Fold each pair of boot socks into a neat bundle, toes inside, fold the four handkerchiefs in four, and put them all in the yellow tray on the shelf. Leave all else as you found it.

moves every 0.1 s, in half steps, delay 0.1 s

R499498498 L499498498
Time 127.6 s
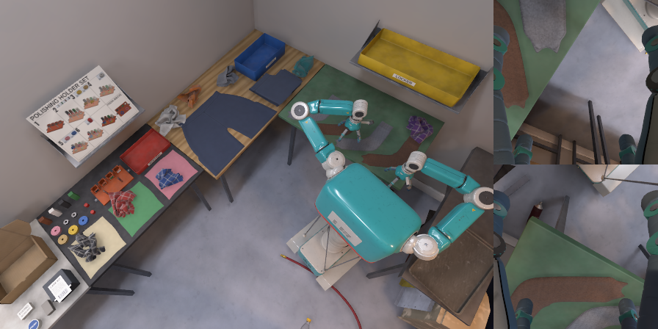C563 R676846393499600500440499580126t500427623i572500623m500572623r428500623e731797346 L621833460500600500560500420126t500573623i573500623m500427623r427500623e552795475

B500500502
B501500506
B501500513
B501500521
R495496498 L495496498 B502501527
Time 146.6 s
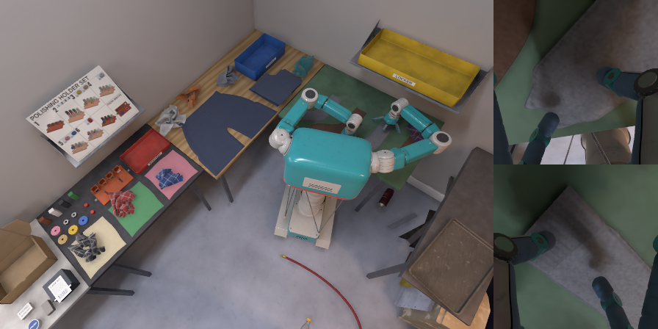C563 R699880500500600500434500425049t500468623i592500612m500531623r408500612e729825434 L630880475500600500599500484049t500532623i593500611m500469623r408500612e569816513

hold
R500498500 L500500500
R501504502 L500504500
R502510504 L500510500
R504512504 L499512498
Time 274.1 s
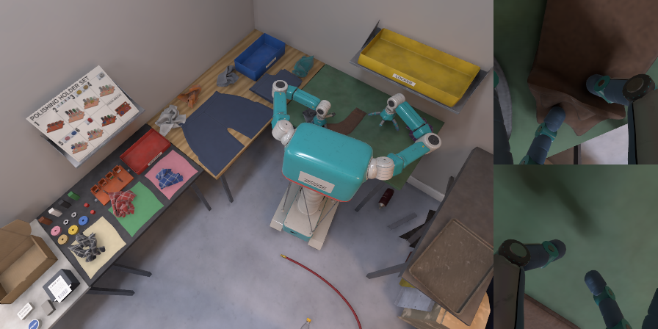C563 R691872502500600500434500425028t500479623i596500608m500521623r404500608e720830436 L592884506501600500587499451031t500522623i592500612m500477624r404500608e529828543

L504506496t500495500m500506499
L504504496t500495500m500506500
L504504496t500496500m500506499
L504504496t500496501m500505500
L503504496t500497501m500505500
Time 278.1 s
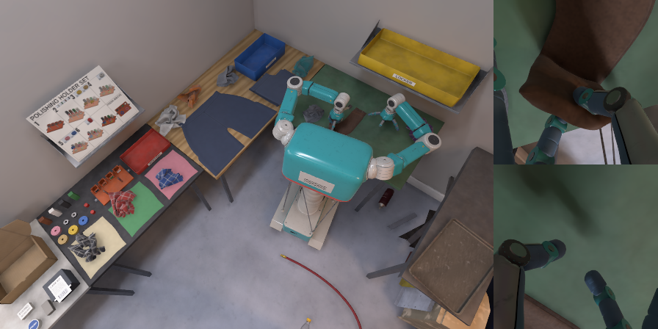C563 R691872502500600500434500425028t500479623i596500608m500521623r404500608e720830436 L615867503500600500594500466002t500506622i585500618m500491624r424500621e552819539

L521498501502492499500
L513498500502496499500
L506498499500498500500
hold
hold
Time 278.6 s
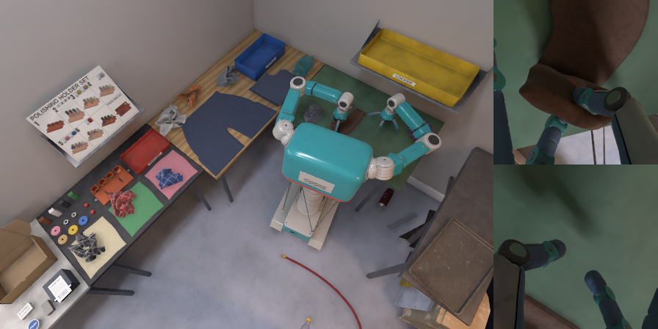C563 R691872502500600500434500425028t500479623i596500608m500521623r404500608e720830436 L619867504500600500596500471002t500506622i585500618m500491624r424500621e556819538

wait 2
L503496501500498500500
L507498501500496500500
L513500500500494500500
L519502502502492499500
L525504505502490499500
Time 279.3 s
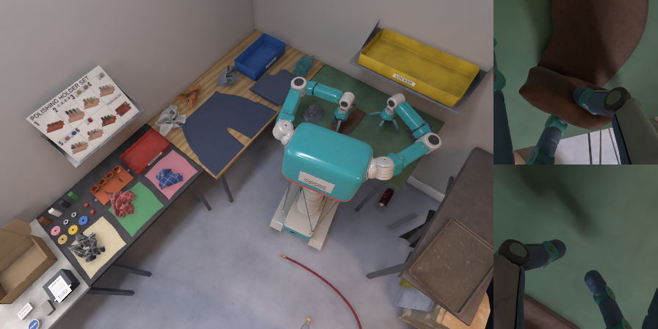C563 R691872502500600500434500425028t500479623i596500608m500521623r404500608e720830436 L621867504500600500596500474002t500506622i585500618m500491624r424500621e557819537

L528506506499488498500
L530508505499488498500
L530510505500488500500
L528514506502488499500
L527516509502488499500
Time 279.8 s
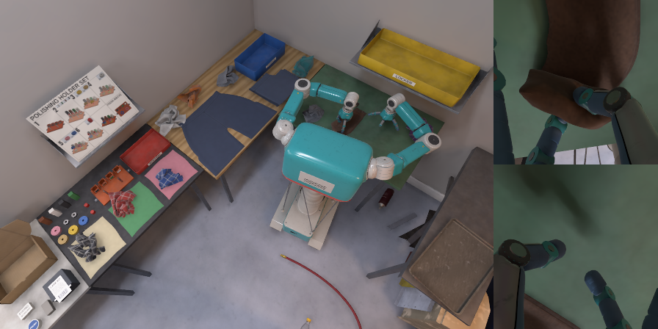C563 R691872502500600500434500425028t500479623i596500608m500521623r404500608e720830436 L629870506500600500599500484002t500506622i585500618m500491624r424500621e563820535

L526520507500490500500
L523522506500490500500
L521524505502492499500
L516524505502494499500
L510522502500496500500
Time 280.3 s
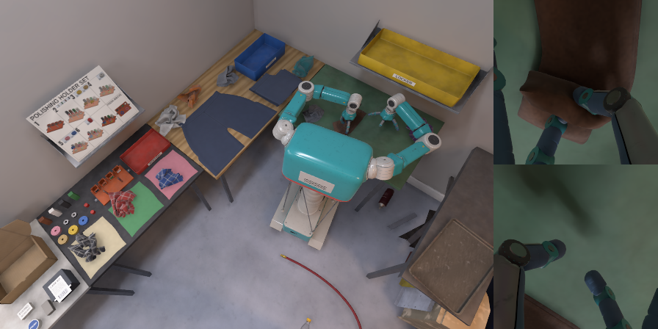C563 R691872502500600500434500425028t500479623i596500608m500521623r404500608e720830436 L636876508500600501600500493002t500506622i585500618m500491624r424500621e568823533

L505518502
L503512501499498498500
L502508499
hold
hold
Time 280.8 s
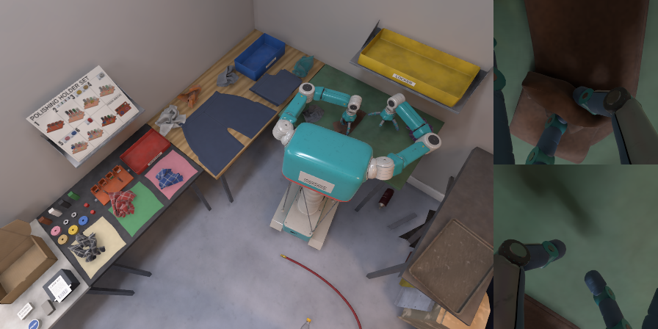C563 R691872502500600500434500425028t500479623i596500608m500521623r404500608e720830436 L637881509501600500600499495002t500506622i585500618m500491624r424500621e569826532

hold
hold
L499500498
hold
L499502498
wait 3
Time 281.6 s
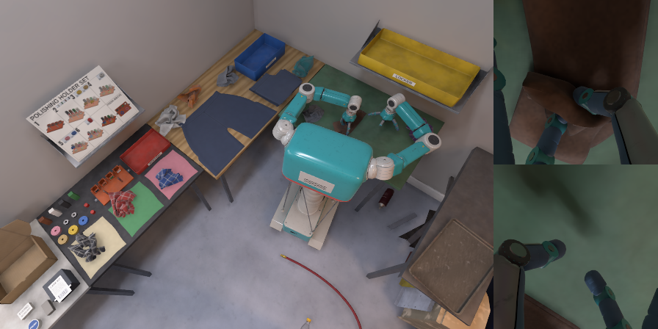C563 R691872502500600500434500425028t500479623i596500608m500521623r404500608e720830436 L637881509501600500600499495002t500506622i585500618m500491624r424500621e569826532

hold
L499496498t500477483m500535470
L499494498t500484488i503500498m500527479r495500498
L499494498t500499497i504500497m500509493r486500492
L499492498t500509500i509500493m500494499r484500491
L499492498t500510501m500491500r485500490
L500490500t500510501m500490501r491500493
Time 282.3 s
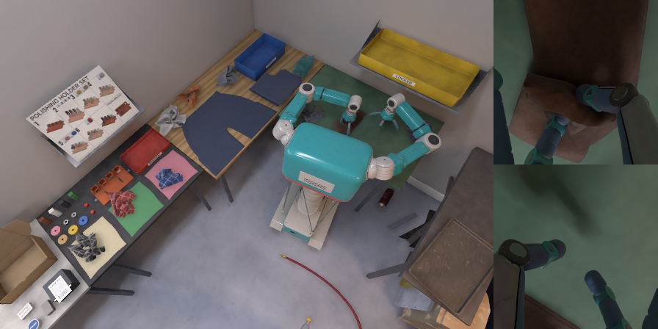C563 R691872502500600500434500425028t500479623i596500608m500521623r404500608e720830436 L637880509501600500600499495008t500511622i590500614m500490622r410500614e569826532

L500484500t500505501i505500495m500495501
L499478498t500501501i503500497
L499472498t500499500i503500497r498500498
L499468498i502500498
L500464500t500499500i502500498
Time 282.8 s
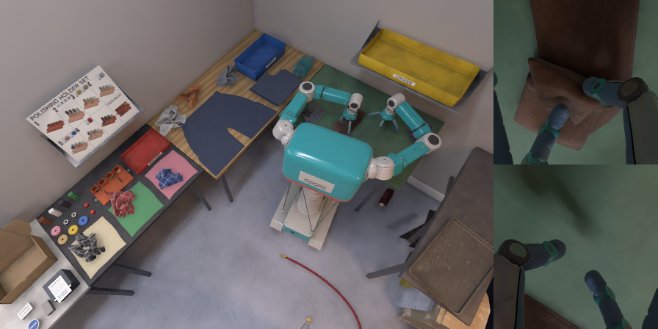C563 R691872502500600500434500425028t500479623i596500608m500521623r404500608e720830436 L637876509501600500600499495021t500518623i593500611m500483623r405500610e569824532

L500464500
L499474498i502500498
Li502500498
Li502500498
hold
hold
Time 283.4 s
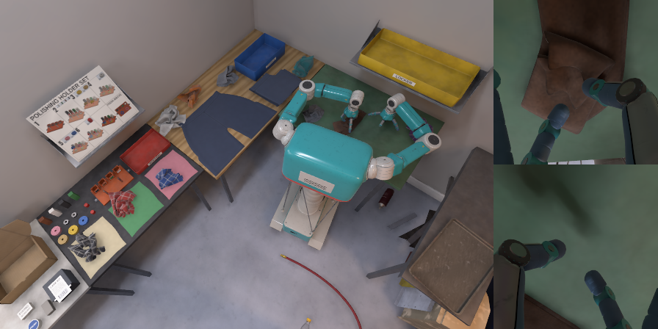C563 R691872502500600500434500425028t500479623i596500608m500521623r404500608e720830436 L637870509501600500600499495021t500517623i590500614m500483623r406500610e569820532

Rt500498500m500502500 L496496500
L490492503
L479484504
L470480506501502502500
R496496502 L459474512
R496496504 L452472515500504500500
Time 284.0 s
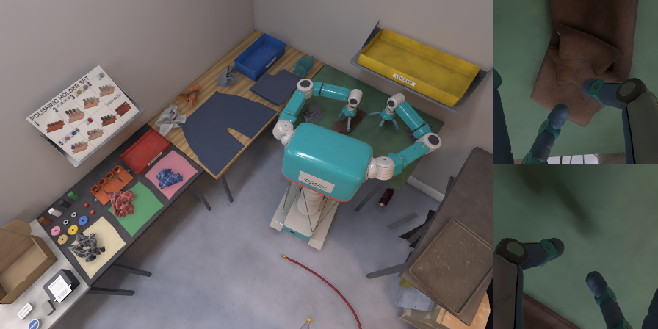C563 R691872502500600500434500425032t500477623i596500608m500522623r404500608e720830436 L634868509501600500600499495021t500517623i590500614m500483623r406500610e565819534

R494496505 L445474516
R492498506 L444478517501502502500
R489498510 L443482520499502503500
R487498513 L442486523
R481496521 L440488523500502500500
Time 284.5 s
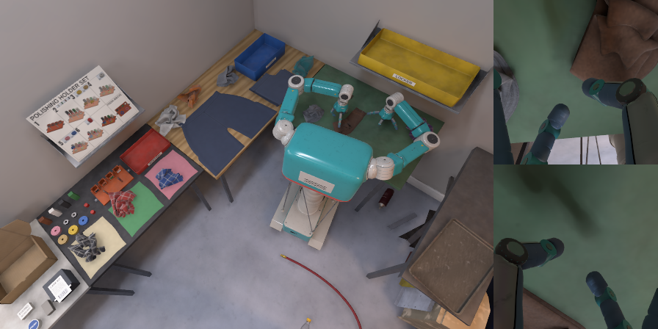C563 R690872504500600500434500425032t500477623i596500608m500523623r404500608e718831439 L619862515500600500600500492021t500517623i590500614m500483623r406500610e552816539

R476496528 L438490524500504500500
R470498533 L437490527
R465500538 L439492526
R464500540 L441492525500502500500
R464500540 L444494526
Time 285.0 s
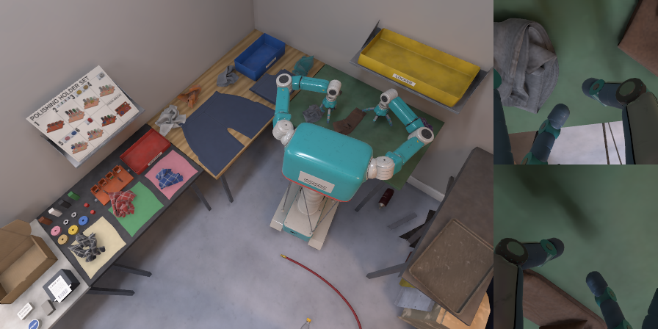C563 R683872512500600500434500425032t500477623i596500608m500523623r404500608e713831447 L603860522500600500599500490021t500517623i590500614m500483623r406500610e534815542

R463500543 L447494524500502500500
R463500546 L451496523
R460500549 L457496522501504502500
R457502553 L462496519
R461506551 L466496517500504500500
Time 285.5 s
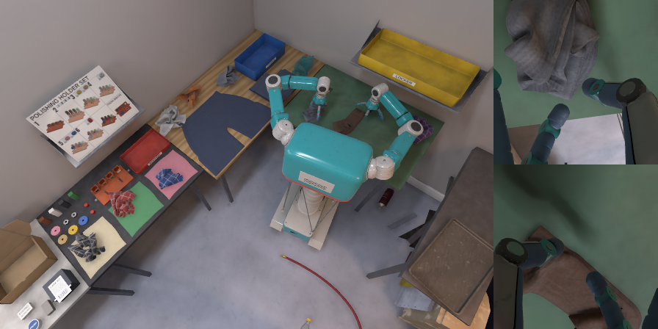C563 R674873523500600499434499425032t500477623i596500608m500523623r404500608e702830459 L590860528500600500599500488021t500517623i590500614m500483623r406500610e519815542

R468510543 L466498517500504500500
R480516526 L469498518
R490522512 L474496515500502500500
R497520504 L482496509
R498514501 L487498506
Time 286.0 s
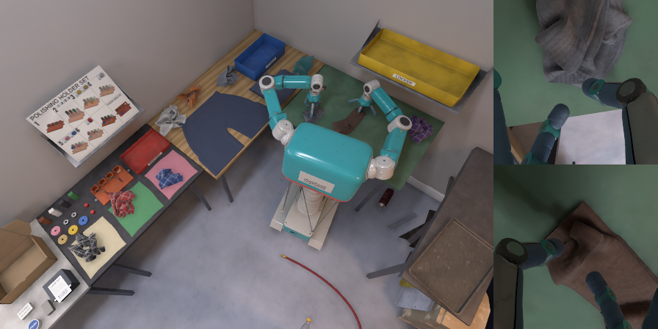C563 R666877534500600499434499425032t500477623i596500608m500523623r404500608e691831466 L581859534500600501599500485021t500517623i590500614m500483623r406500610e510815540

R499506498
R499500498
hold
L499496498
hold
R499498498t500498500m500502500
R498502496
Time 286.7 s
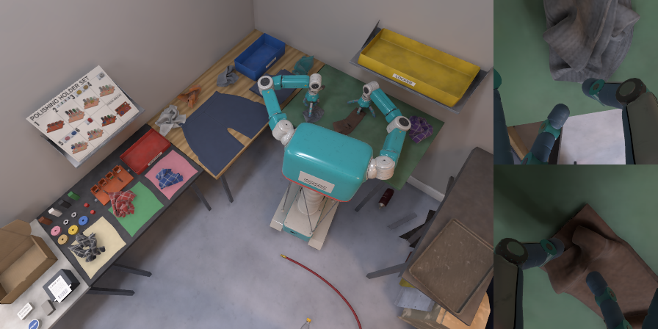C563 R666880534500600500434500425032t500477623i596500608m500523623r404500608e690832467 L579859535500600500599500484021t500517623i590500614m500483623r406500610e508815540

R496506496
R497508495
R498508496
R498508496
R496506497
